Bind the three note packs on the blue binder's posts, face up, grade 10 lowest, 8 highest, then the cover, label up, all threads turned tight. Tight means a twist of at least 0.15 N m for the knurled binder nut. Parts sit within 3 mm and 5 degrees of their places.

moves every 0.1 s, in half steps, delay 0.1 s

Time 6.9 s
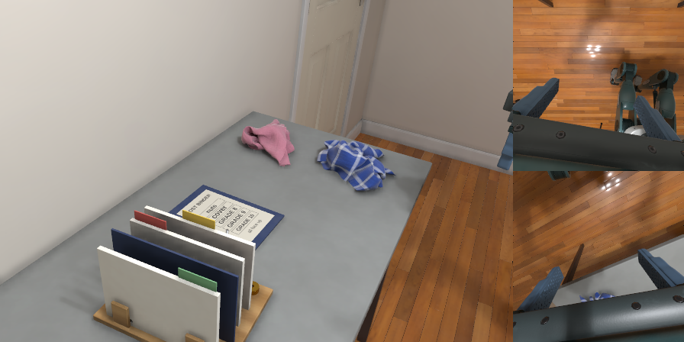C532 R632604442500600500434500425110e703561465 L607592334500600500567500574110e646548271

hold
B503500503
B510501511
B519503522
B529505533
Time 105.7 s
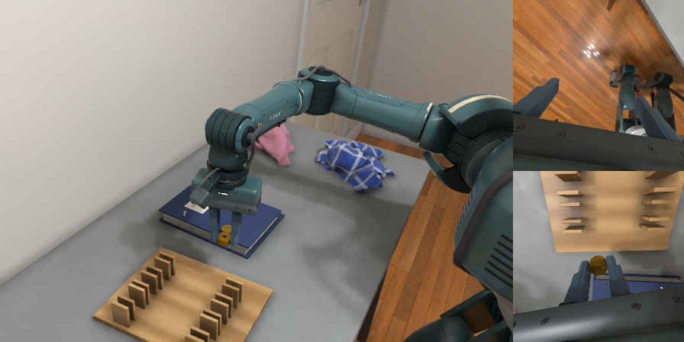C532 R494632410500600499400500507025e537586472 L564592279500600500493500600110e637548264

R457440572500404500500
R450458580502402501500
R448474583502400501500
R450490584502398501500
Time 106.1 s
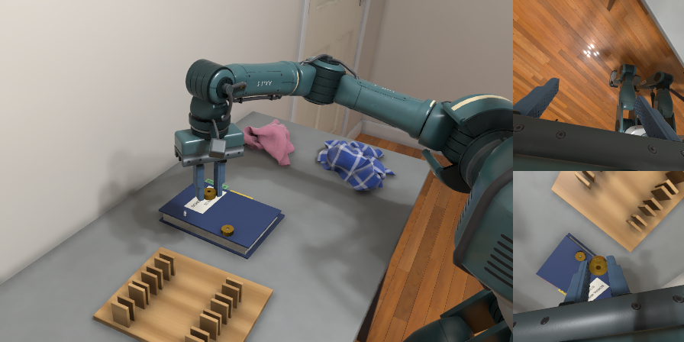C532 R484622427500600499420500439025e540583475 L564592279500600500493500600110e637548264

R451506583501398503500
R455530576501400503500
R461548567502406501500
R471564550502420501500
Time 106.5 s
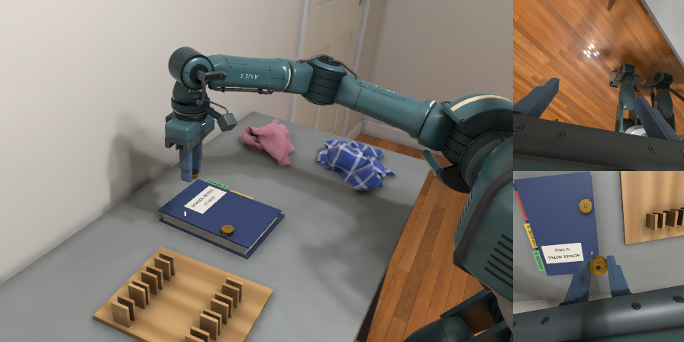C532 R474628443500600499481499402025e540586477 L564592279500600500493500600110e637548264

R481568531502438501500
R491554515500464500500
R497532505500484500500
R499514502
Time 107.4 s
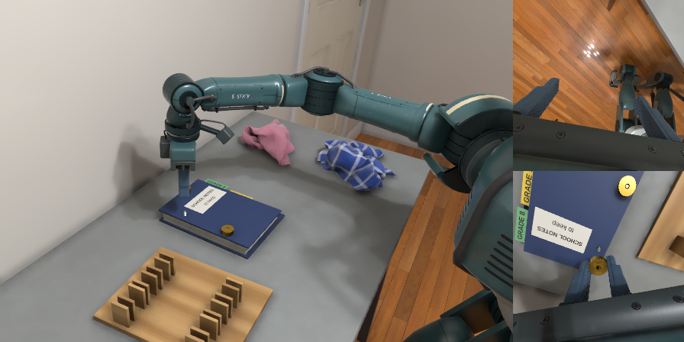C532 R472640448500600500512500401025e541591478 L564592279500600500493500600110e637548264

R500534500
R500542500
R501542498
R501536498
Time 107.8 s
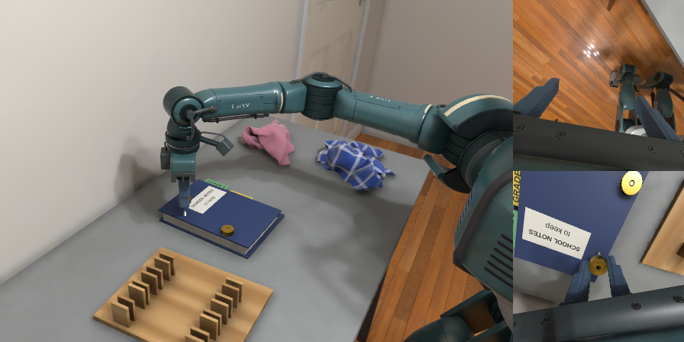C532 R472648447500600500512500401025e541595478 L564592279500600500493500600110e637548264

R500528500
R500518500
R500510500
R500506500
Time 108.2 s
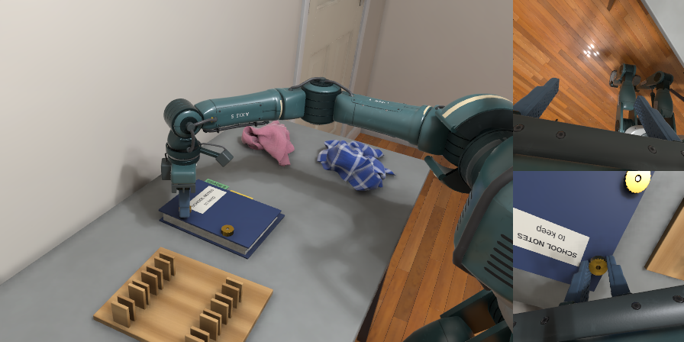C532 R472653447500600500512500401025e541596478 L564592279500600500493500600110e637548264

R500504500
hold
hold
hold
R500502500500524500500
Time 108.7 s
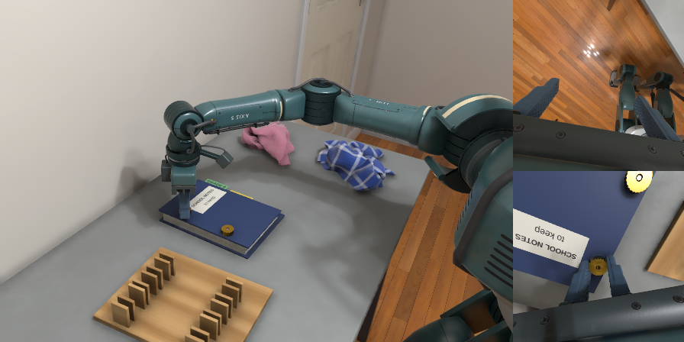C532 R472653447500600500512500401025e541597478 L564592279500600500493500600110e637548264

R500506500500554500500
R500504500500584500500
R500500500500606500500e498496499
R500500500500618500500 Le498504496
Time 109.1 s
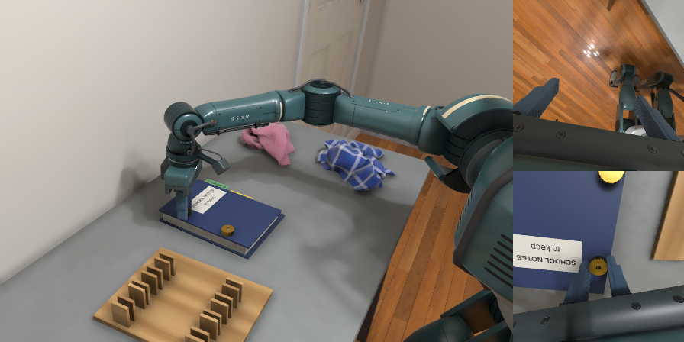C532 R472654447500600500466500406025e541597478 L564592279500600500493500600110e637547264

R500500500500620500500
R500500500500620500500
R500498500500620500500
R500498500500620500500
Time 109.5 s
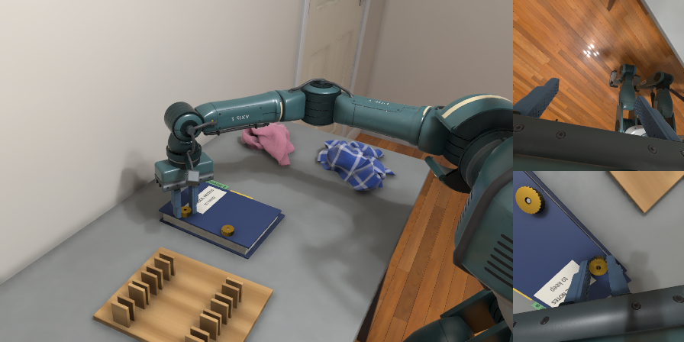C532 R472654448500600500405500467025e541597478 L564592279500600500493500600110e636548263

R500498500500622500500e502496501
R500498500500622500500
R500498500500620500500
R501498498500620500500
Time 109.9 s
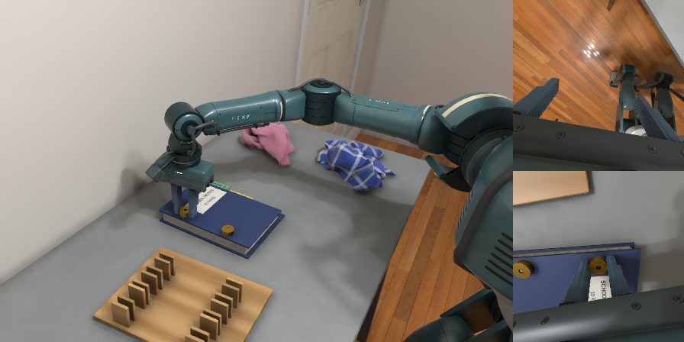C532 R472654448500600500416500554025e541597479 L564592279500600500493500600110e636548263

R501498498500620500500
R500498500500620500500
R500498500500620500500
R498498499500620500500e502492501
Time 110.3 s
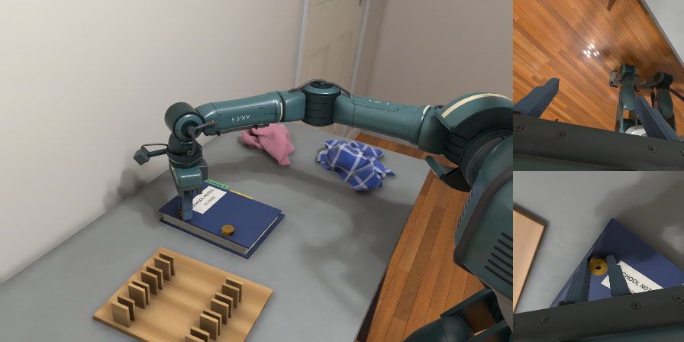C532 R472654447500600500500500600025e541598479 L564592279500600500493500600110e636548263

R498498499500620500500
R498498499500622500500
R498498499500622500500
R500498500500620500500
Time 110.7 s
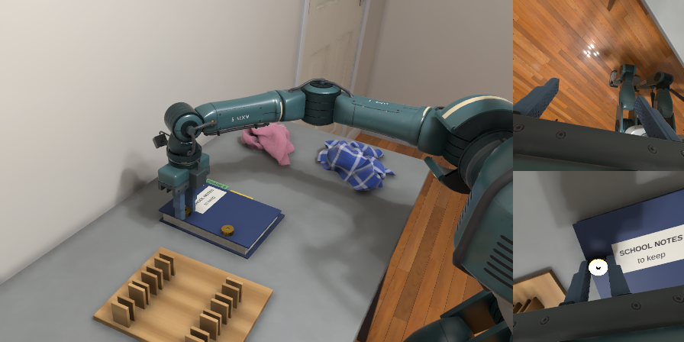C532 R472654447500600500571500571025e541597478 L564592279500600500493500600110e636548263

R500498500500620500500
R500498500500620500500
R500498500500616500500
R500498500500596500500
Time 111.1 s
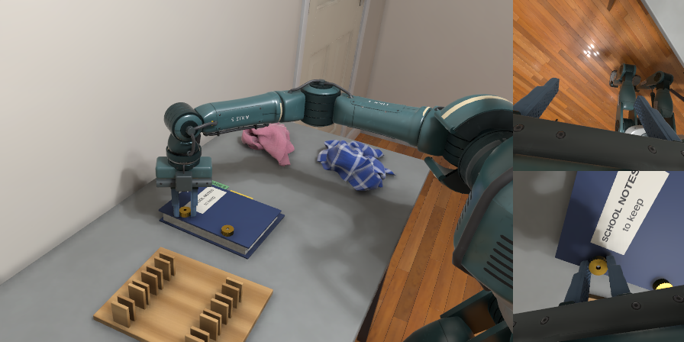C532 R472654447500600500600500490025e541598478 L564592279500600500493500600110e636548263

R500498500500566500510
R500498500500514500508
R500500500500462500500
R500500500500418500500
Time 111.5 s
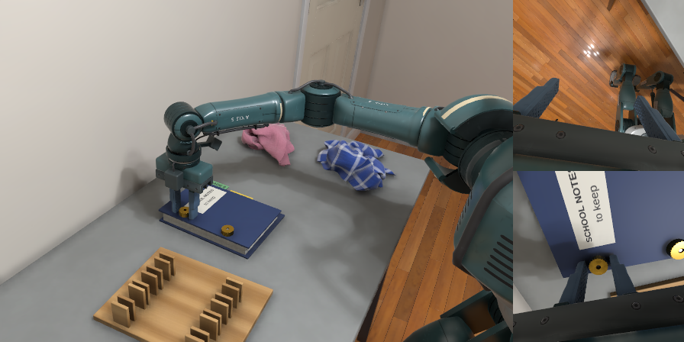C532 R472653447500600500592500460033e541598478 L564592279500600500493500600110e636548263

R501500498500392500500
R503500499500382500500
R502500501500380500500
R500500500500380500500
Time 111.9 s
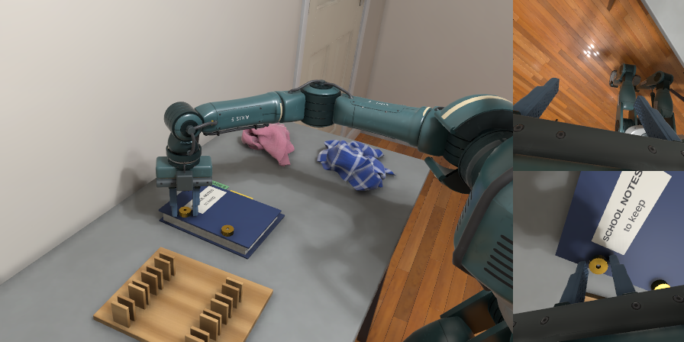C532 R472654447500600500593500537033e541598478 L564592279500600500493500600110e636548263

R500498500500380500500
R500498500500380500500
R502500501499380502500
R500500500499378502500
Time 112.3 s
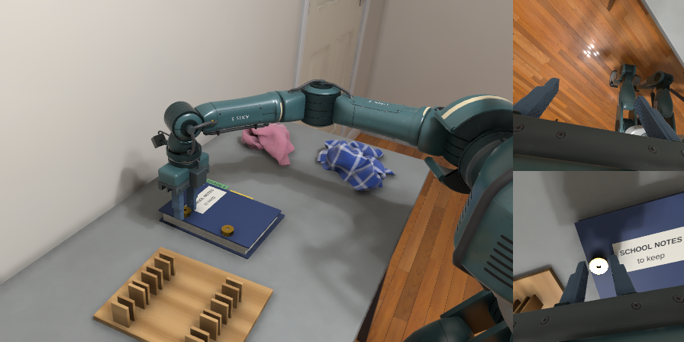C532 R472653447500600500530500595033e541598479 L564592279500600500493500600110e636548263

R499500502500378500500
R499498502500380500500
R500498500500380500500e500492500
R500498500500380500500
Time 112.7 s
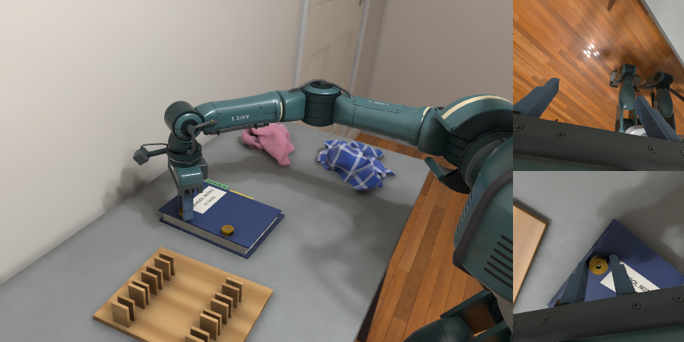C532 R472653447500600500444501583033e541597479 L564592279500600500493500600110e636548263

R500500500500380500500
R499502502500380500500
R499500502499380502500
R500500500499380502500
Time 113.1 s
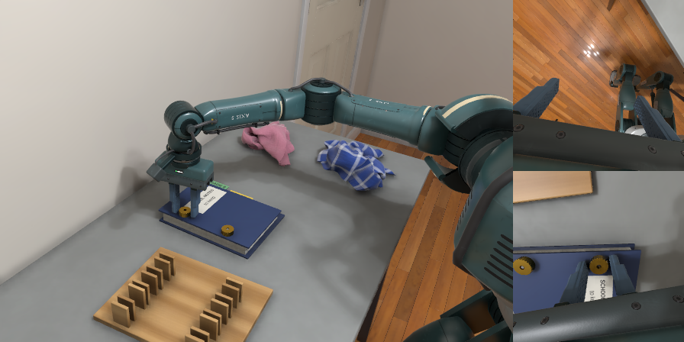C532 R472653448500600500400500508033e541597479 L564592279500600500493500600110e636548263

R500500500500380500500
R500500500500380500500
R500498500500380500500
R500498500502380501500
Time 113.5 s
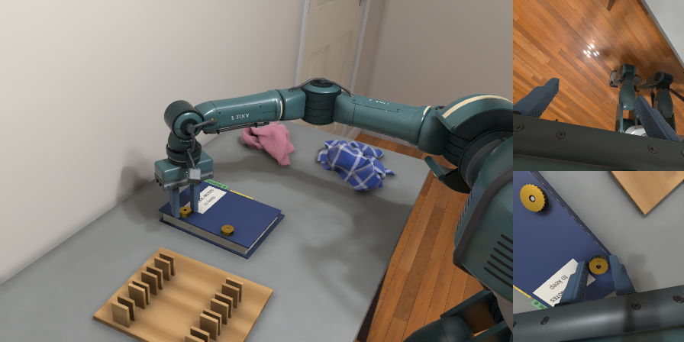C532 R472653448500600499431500427033e541597479 L564592279500600500493500600110e636548263

R498500499502384501500
R498500499500404500500
R500500500500434500488
R500500500500486500500
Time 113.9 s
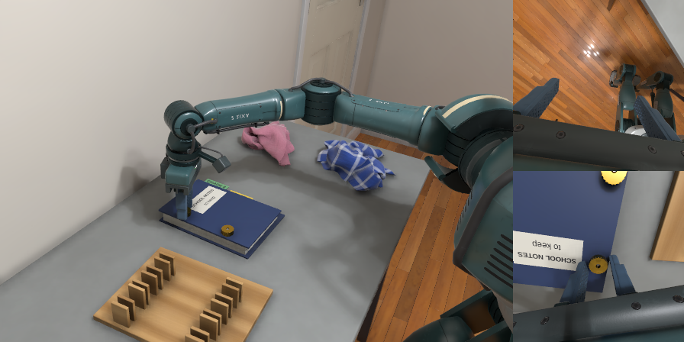C532 R472653447500600500501500400033e541597478 L564592279500600500493500600110e636548263

R500500500500538500500
R500500500500582500500
R500500500500608500500e498496499
R500500500498618499495
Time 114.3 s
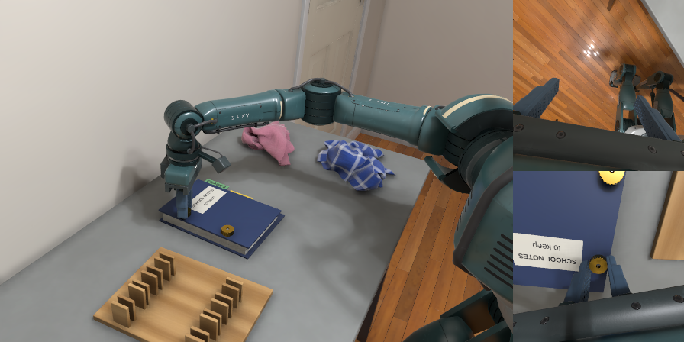C532 R472653447500600500466500406025e541596478 L564592279500600500493500600110e636548263

R502500501498620499500
R502500501500622500500
R502500501500622500500
R500500500500620500500
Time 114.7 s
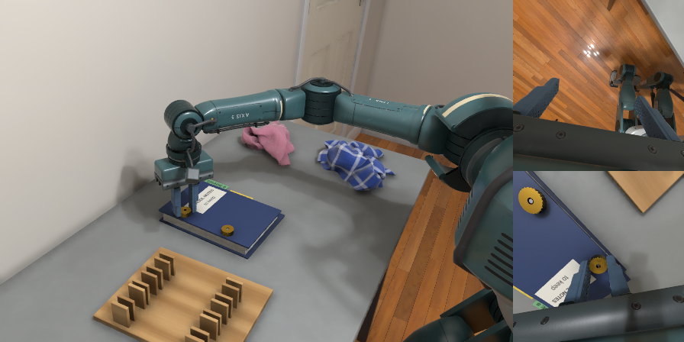C532 R472653448500600500405500468025e541597479 L564592279500600500493500600110e636548263

R500500500500620500500
R501500498500620500500
R501500498500620500500e498496499
R501500498498620499500
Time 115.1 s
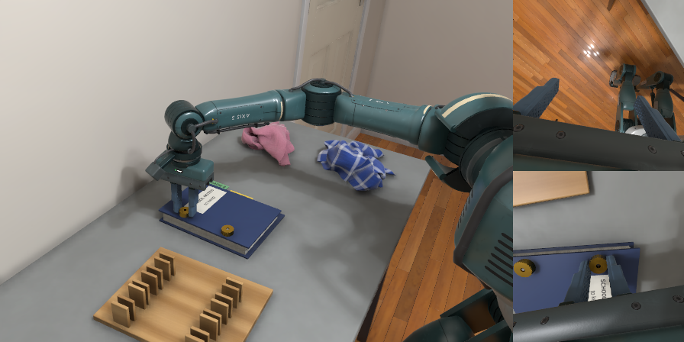C532 R472653448500600500415500553025e541597479 L564592279500600500493500600110e636548263

R501500498498620499500
R501500498500620500500
R501500498500620500500
R501500498498622499500
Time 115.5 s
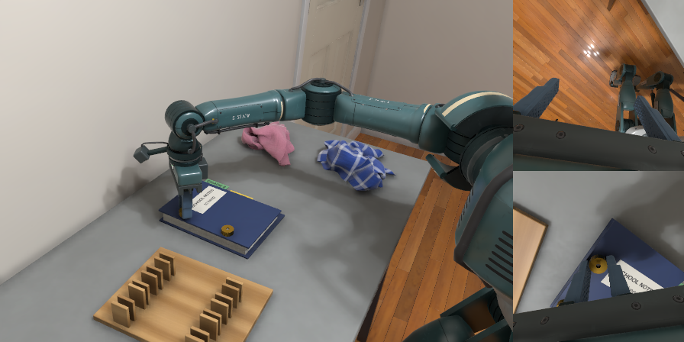C532 R472653447499600500489500599025e541597479 L564592279500600500493500600110e636547263

R501500498498622499500
R501500498498620499500e497496501
R500500500498620499500
R500500500498620499500
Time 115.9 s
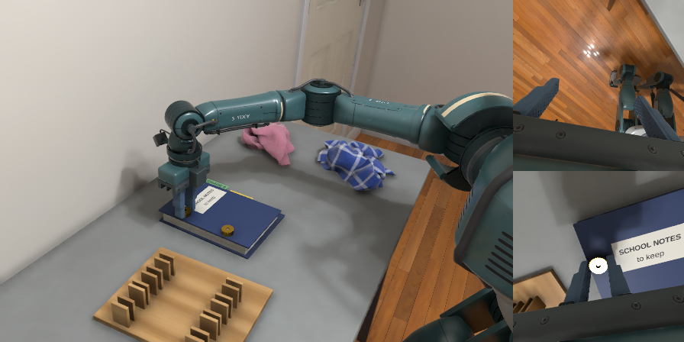C532 R472653447500600500570500571025e541597479 L564593279500600500493500600110e636549263

R500500500500620500500
R500500500500620500500
R500500500500616500500
R500500500500596500500
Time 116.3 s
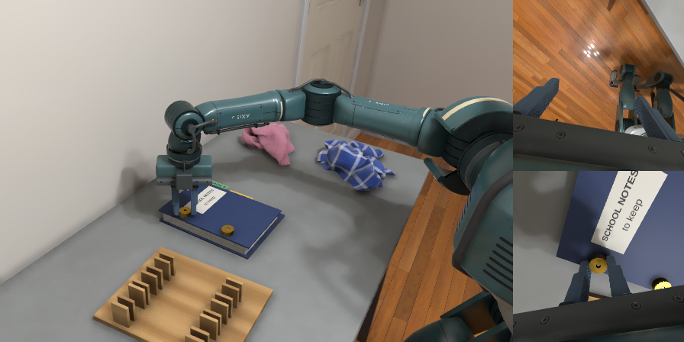C532 R472653447500600500600500490025e541597479 L564592279500600500493500600110e636549263

R500500500500570500500
R500500500498538499500
hold
R500500500500502500500
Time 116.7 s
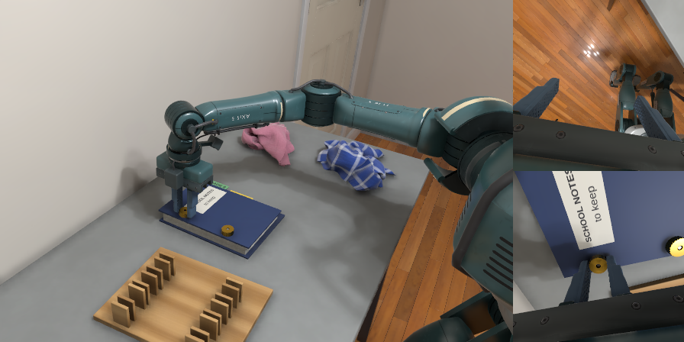C532 R472653447500600499586500449025e541598479 L564592279500600500493500600110e636549263

hold
hold
R500500500500476500510
R500500500500446500508
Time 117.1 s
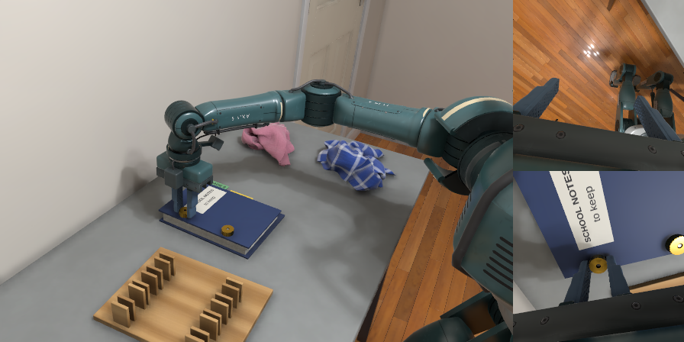C532 R472653447500600499589500455025e541598479 L564592279500600500493500600110e636549263

R500500500500416500500
R500500500500392500500
R501500498502382501500
R501500498502380501500
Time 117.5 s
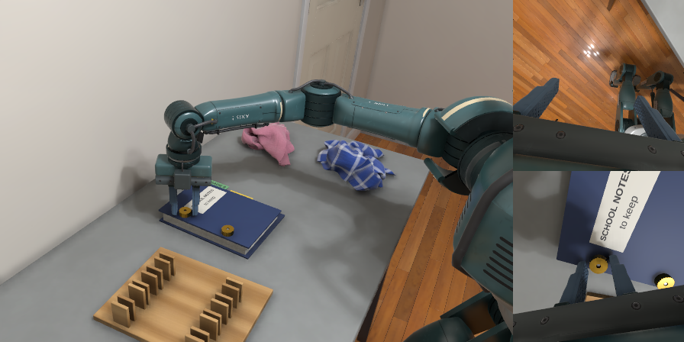C532 R472653447500600500596500526033e541598478 L564592279500600500493500600110e636549263

R502500501500380500500
R501500503500380500500
R499500502500380500500
R500500500500380500500
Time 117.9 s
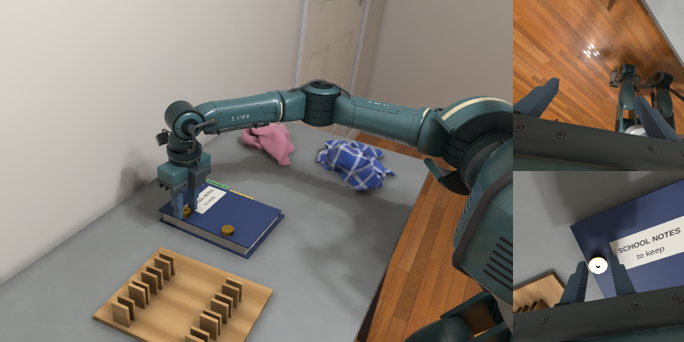C532 R472653447500600500540500592033e541598479 L564592279500600500493500600110e636549263

R500500500500380500500
R500500500499380502500
R500500500499380502500
R500500500500380500500
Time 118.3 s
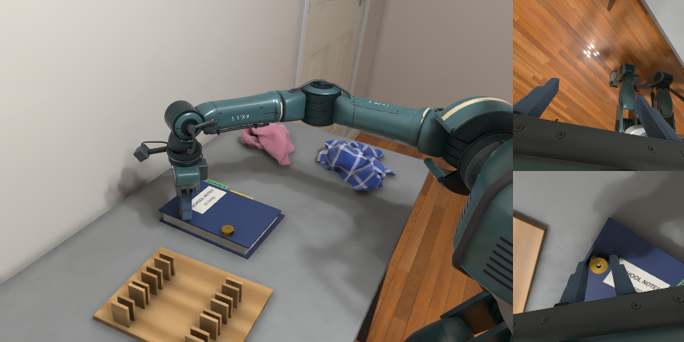C532 R472653447500600500454500589033e541598479 L564592279500600500493500600110e636549263

R499500502500378500500
R499500502500378500500
R500500500500380500500
R500500500500380500500e500492500
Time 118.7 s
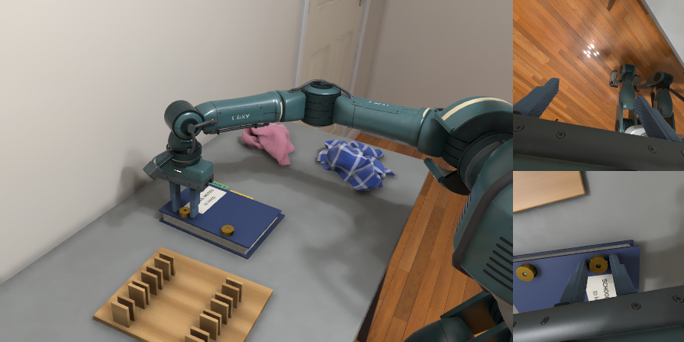C532 R472653448500600500402500519033e541598479 L564592279500600500493500600110e636549263

R500500500500380500500
R499500502500380500500
R500500500499380502500
R498500499499380502500
